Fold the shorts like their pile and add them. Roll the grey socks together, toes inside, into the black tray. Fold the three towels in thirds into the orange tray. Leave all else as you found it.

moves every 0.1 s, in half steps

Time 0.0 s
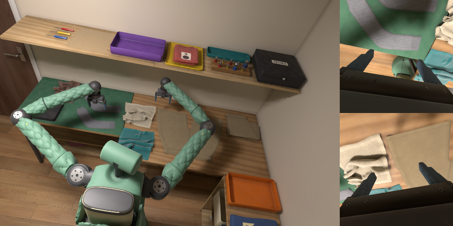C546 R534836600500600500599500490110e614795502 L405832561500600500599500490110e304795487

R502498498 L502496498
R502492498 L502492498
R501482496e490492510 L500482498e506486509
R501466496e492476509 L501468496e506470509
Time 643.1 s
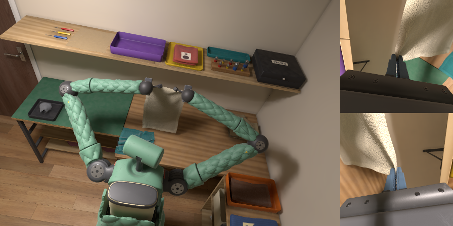C546 R569754548508559580506419559004e668746441 L503753554508559580494581442004e375751518

R563496479 L563498479500500500500
R566498472500500500500e543564479 L566498474
R567498468498500500500e543568479 L567498466498500500500
R566498462 L567498460
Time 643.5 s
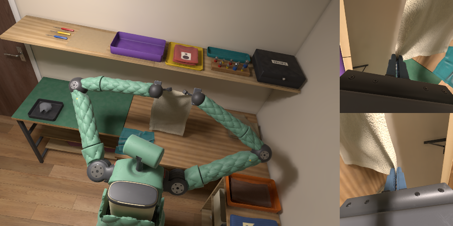C546 R584754542508560580506420560004e678759434 L519754548508560580494580440004e390745522

R561496457 L559498456e566474508
R554496451498500500500 L554498453498500500500e554452484
R548496448e529564475 L548498448e551446475
R540498449498502500500e526560480 L539496446e547464486
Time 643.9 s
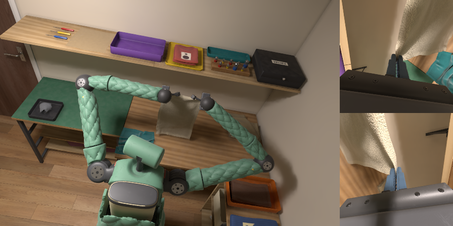C546 R595754533508561579506421560004e685772426 L529754539508561579494579440004e402735519

R532502451 L530500451498500500500e541480498
R521504445496500499500 L521506445496500499500e532476490
R513506439494500501500 L513510439494500501500e522458470
R506510438494500501500 L506510438494500501500e516462468
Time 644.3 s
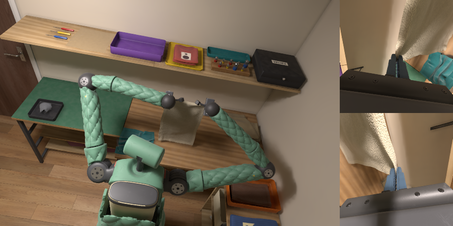C546 R601756519508564577507423563004e688780419 L535756526507564577493577437004e409727514

R501512441e512538490 L501510441e517480487
R500510459496500499500 L498510459496500499500e514496501
R498506479 L498506477
R496500489 L496502489
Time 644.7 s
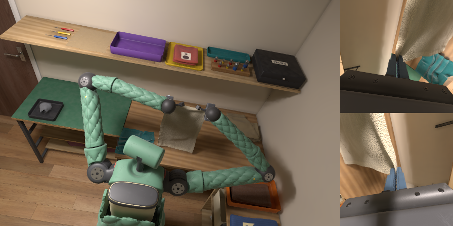C546 R601758512508565575506424565004e690785417 L536758519508565575493576435004e410724511

hold
hold
hold
L498496498
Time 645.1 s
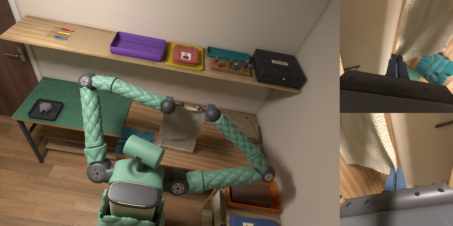C546 R601758511508565575507424565004e690785417 L536758518508565575493576435004e410724511

hold
R496496499 L496498499
R492496500 L494498501500500500500
L494496499
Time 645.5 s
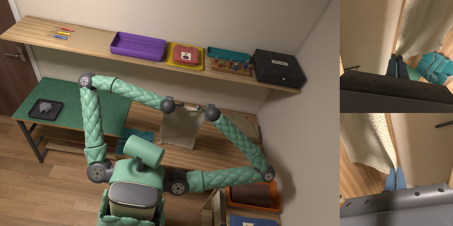C546 R601758512508565575507424565004e690784417 L535758519508566575493576435004e410724511

hold
hold
hold
L496498497
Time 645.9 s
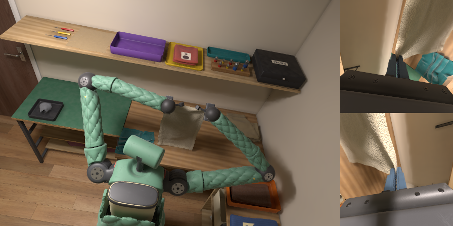C546 R601758512508565575507424565004e690784417 L535758518508566575493575435004e410724511

R498498500 L496500501
R497502504 L497502504
R499508508 L499508508
R498512512 L498512512
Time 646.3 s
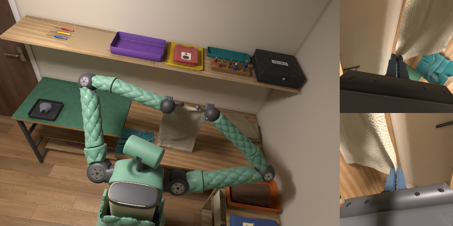C546 R601760513508565575507424565004e690785417 L535760520508566575493575435004e410725512

R499514516 L499516516
R499514518 L500516520
R500514522 L500514522
R500512524 L500512524
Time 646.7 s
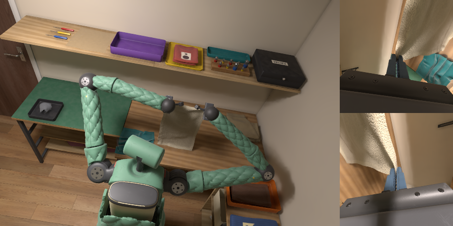C546 R601764518508566575507424565004e690786419 L536763525508566575493575435004e410727515

R499508526500500500500 L499508526500500500500
R501506529 L499506526
R500506531 L500506531e504514513
R500504531500500500500 L502506533e504514513
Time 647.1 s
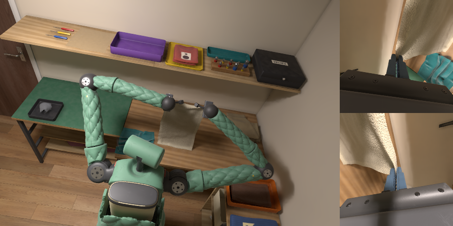C546 R602766525508566575507425566004e690786421 L537766532507566575493575434004e409730517

R502504533 L500504533500500500500e503516517
R502504533500500500500 L500506533498500500500e503518517
R502506535 L502508535
R502508535498500500500 L502508535
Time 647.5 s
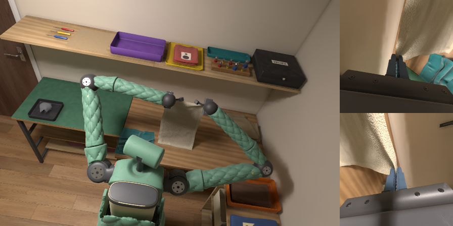C546 R603768533508566574507425566004e689785424 L537768540507567574493574434004e409733519

R501510537496500499500e497492518 L501510537498500500500
R500512535496500501500e492488519 L499512536496500501500
R500512535496500501500 L500514535494500501500
R502514535494500501500 L502516535492500499500
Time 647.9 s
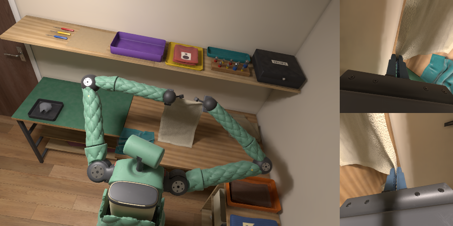C546 R604771542507569572507428569004e688782428 L538771548507570571493572431004e409737523

R504518535492500500500 L502518535492500500500
R501520537492500500500 L501520537492500500500
R501522537492500500500 L501522537494500501500
R501522539492500500500 L501522539494500501500e508526520
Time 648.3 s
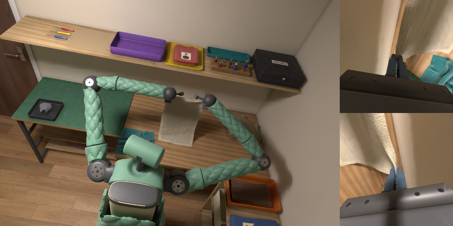C546 R605776550507574567507432573004e687781434 L539776556507573568492568427004e410742527

R501522537494500501500e491492525 L501524537492500500500e510526520
R501524537494500501500 L501526537492500500500e510528522
R501526537492500500500 L501528539492500500500
R503530539492500500500 L503530539494500501500
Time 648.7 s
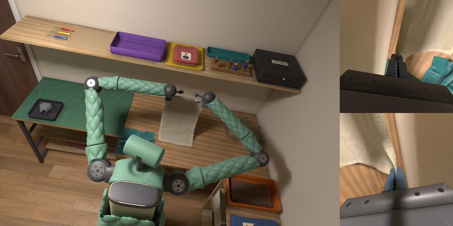C546 R606783559506578563508437577004e685780438 L540783566506578563492563423004e410747530

R502532543492500500500 L502532541492500499500
R502532541494500501500 L503530539492500499500
R500532541494500501500 L500532541492500500500
R503532539492500500500e487494534 L503534539494500501500e516530521
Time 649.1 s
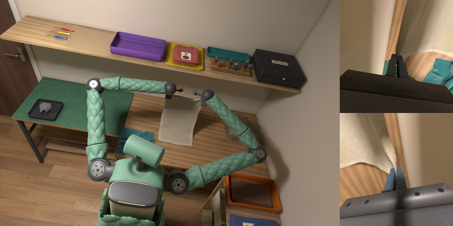C546 R607791569506581558508441581004e684780445 L541791576506581558492558419004e412753534

R502536541492500500500 L502538541494500501500e516532521
R502538541494500501500 L502538543492500500500e516534521
R502540543494500501500 L502540543492500500500
R502540545492500500500 L502542545494500501500
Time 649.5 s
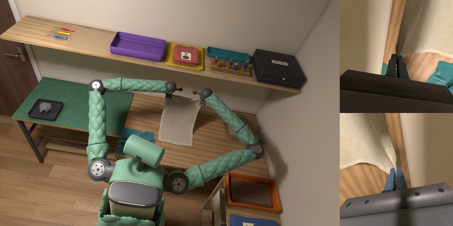C546 R608799578505584554509446583004e681779451 L542799585505584554492554416004e414759538

R502540543492500499500 L502542545494500501500
R500542543492500499500 L502542545492500500500
R502544545492502500500e481502547 L502544543492500500500
R504546545494500501500e481504545 L502546545494500499500
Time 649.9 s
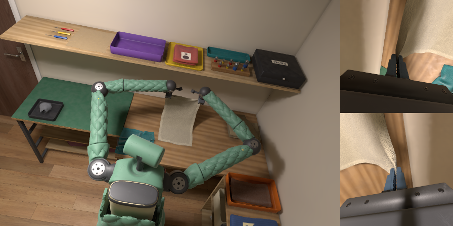C546 R609811590505587548509452587004e678779460 L543811596504587548491548413004e417767542

R504546545494500501500e481506545 L504548545494500499500
R503550547492500500500 L503552547492502500500
R501550547492500500500 L503550547492500500500
R503554547494500501500 L501552549492500500500e529540518
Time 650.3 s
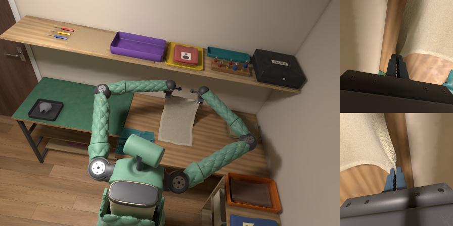C546 R610821599505590544509456589004e674781468 L544821606504590544491544411004e420775546

R503552549494500501500 L503554549494500501500
R503552549492500500500e471514558 L503554549494500501500
R503556551492500500500e466514563 L503556549492500500500
R503556551494500501500e466516561 L503556551492500499500
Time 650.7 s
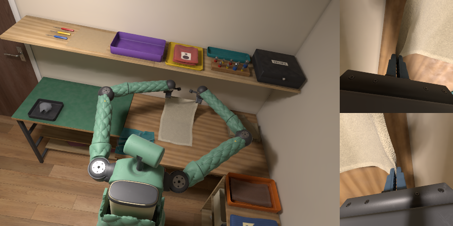C546 R611836612504593538509462592004e670783478 L545835619504593537490538408004e425782549

R502552545494500501500e469522557 L504552545494500499500
R503542537494500499500 L501544537496500501500
R501528525 L500528524
R499516514498500500500 L499516516498500500500
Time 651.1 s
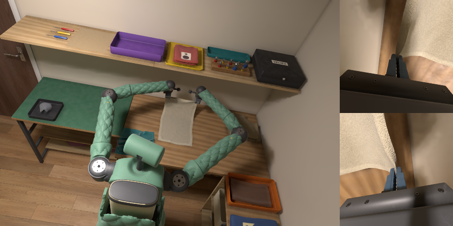C546 R612845620504594534509465593004e665786486 L546845627503594535490535407004e430789551

R499502504 L499504504
R498496500 L498500500
hold
hold
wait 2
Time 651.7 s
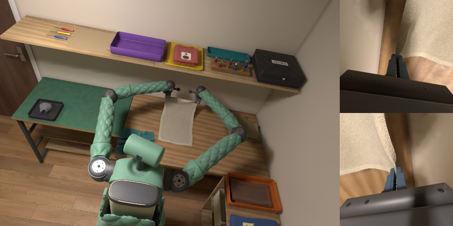C546 R612845621504594534509466593004e665787487 L546845627504594534490535407004e430790551

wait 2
R498496498
hold
R498500498 L498498498
R496504497 L496504497
R495512495 L495512495
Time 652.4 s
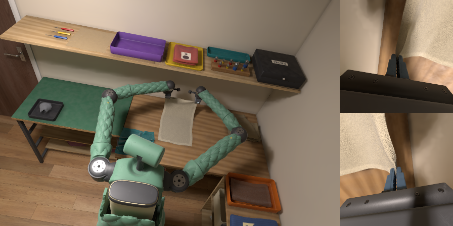C546 R612846620504594534509465593004e665787487 L546846627504594534490535407004e430791551

R493520495 L493520493
R494524491 L494524491
R493522484 L492522486
R492516476e500508502 L492516478
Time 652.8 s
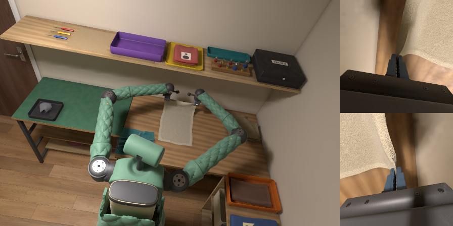C546 R611852618504594534509466593004e666789486 L545852625504594534490535407004e428793552

R491508470 L491508470e500510502
R493502462500500500500 L491504460500500500500e498506502
R492502454 L492502454e494506501
R492504454502500500500 L492506454500500500500e492508500
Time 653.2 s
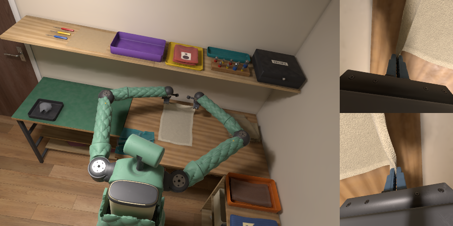C546 R609854610504594535509465593004e669789481 L544854616504594535490535407004e424793551

R492506456 L492506456502500500500
R494508458502500500500 L492508458
R494508458 L493510460502500500500
R494510458502500500500 L493512460
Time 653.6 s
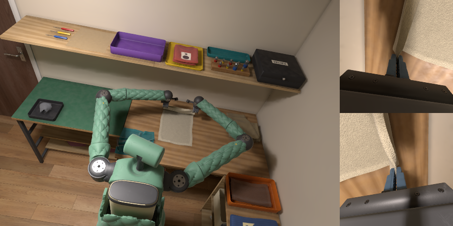C546 R608856601503593537509463592004e674791475 L543856608504593537490537408004e420792551

R493512460502500498500 L493512460502500498500
R493514460 L491514460e496510501
R494514458502500500500 L492516458502500500500
R496516458502500500500e512508482 L493514460502500500500
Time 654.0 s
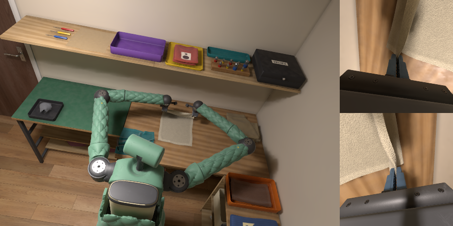C546 R607860594504592539510461592004e678794469 L541860600504592539490539408004e417792550

R495518460e508510487 L495518460
R493518462502500498500e508514489 L493520460502500500500
R493522460e511516486 L493522462
R493522460502500500500 L493522460502500498500
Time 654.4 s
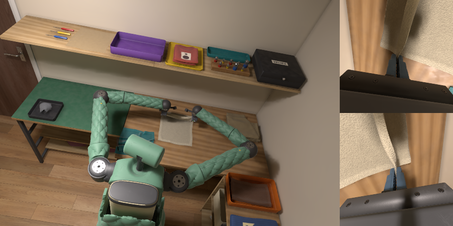C546 R606864585504591540509459591004e681795464 L541864592504591540490540409004e415793550

R495524460502500500500 L493524460502500498500
R495526462502500500500 L493524462
R495526460502500498500 L493526462502500500500
R495526462502500498500 L494528464504500501500
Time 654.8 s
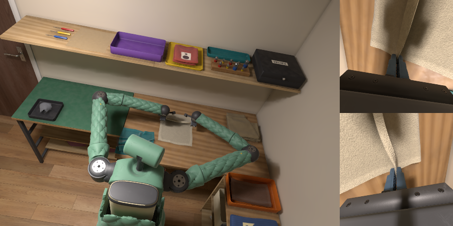C546 R606871576504590542509457590004e684799458 L539871583504591542490542410004e413796550

R494524466 L494526466e507512503
R497518475502500500500 L495518475
R497510483 L497510481
R496504491 L498504489
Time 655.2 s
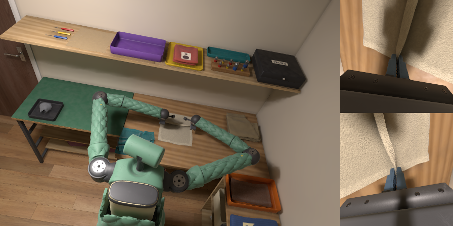C546 R605875572504590543509456590004e685802455 L539875578504590543490543410004e413797551

hold
L498498500502500498500
hold
hold
R498496498500500500540 L498496498500500500540
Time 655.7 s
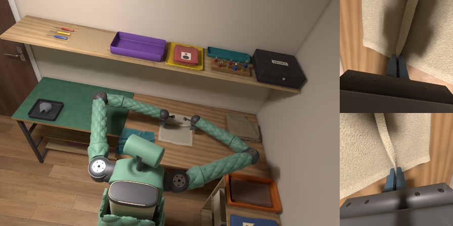C546 R605876572504590543509457590004e685802455 L539876578505590544491544411004e413797551

R498496498500500500540 L498496498500500500540
R498496498500500500540 L498496498500500500540
R498496498500500498524 L498496498500500500527
hold
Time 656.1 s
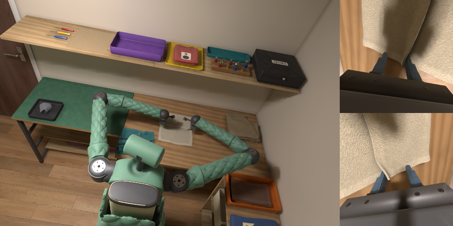C546 R605876571505590543509457590047e685802455 L539875578504590543491543410045e413797551

hold
hold
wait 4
R498494498e499494506 L496494497
R499490496 L497492495
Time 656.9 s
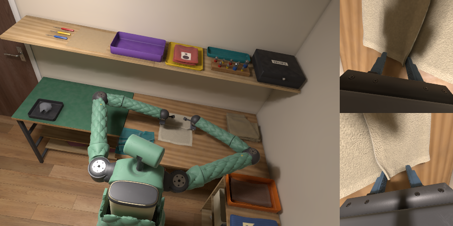C546 R605875571505590543509456590047e685802455 L539875578504590543491543410048e413797550

R497488493 L498488491
R498486489 L498488489
R496484487498500502500 L498484489498500500500
R496482487494500501500 L496484487494500501500
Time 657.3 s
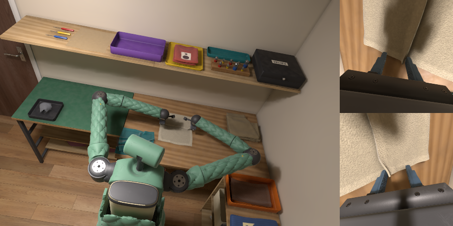C546 R605873569504591542509458590047e686801454 L539873576504590542491543410048e413796550

R497482485489500502500 L497482483487500502500
R497480481484500501500 L495480481484500501500
R496476477482500501500 L496478479484500501500
R494474477482500501500 L496474477484500501500
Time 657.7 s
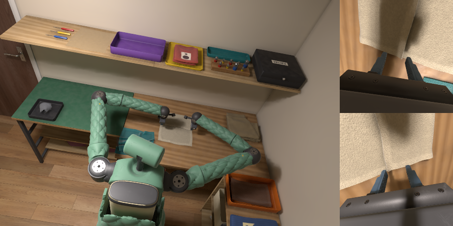C546 R604869565503595531509468594047e685799454 L538869572503595532490532406048e412795550

R496474477484500501500 L496474477483500503500
R496474477486500501500 L496474479484500501500
R495478481487500502500 L497478481488500500500
R496484489492500500500e494488511 L496486487492500500500
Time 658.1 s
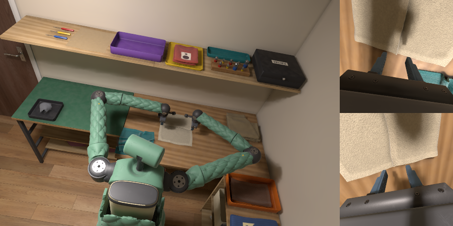C546 R604865561502598521510478597047e685797454 L538864568503598522490522403048e411795550

R497490493 L497492493
hold
L498496498
hold
R498496500500500500492 L498496498500500500492
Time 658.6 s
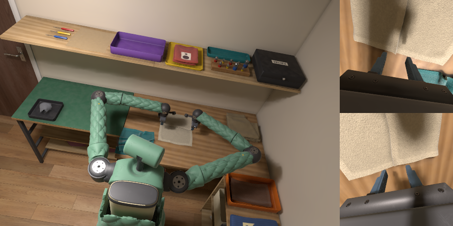C546 R604864561502598521510479597047e685796454 L538864568502598521490521403048e411795550

R497496495 L497498493e508500501
R496498487498500500500 L496498487
R497500473496500501496 L497500475498500500495
R496502458496500501500 L495502462494500501500
